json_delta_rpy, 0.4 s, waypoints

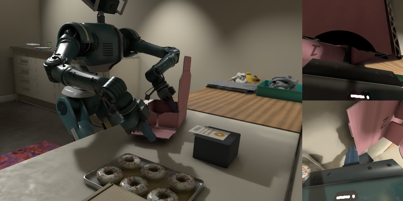R 611 -412 838, 41 47 -78, -24 88 40, 0. L 530 -29 827, 64 10 -77, -25 97 -8, 9. Base. Camera 982 -1088 1157, -48 84 -24, 86 50 5

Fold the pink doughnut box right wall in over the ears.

{"right": {"position": {"x": -6.1, "y": 18.2, "z": 24.2}, "rotation": {"roll": 0.9, "pitch": 0.2, "yaw": 0.1}, "grip": 0.03}, "left": {"position": {"x": -0.8, "y": -0.4, "z": -4.7}, "rotation": {"roll": 0.3, "pitch": -1.7, "yaw": 0.0}, "grip": 0.06}, "base": {"forward": 0.0, "left": 0.1, "turn_left": 0.0}}
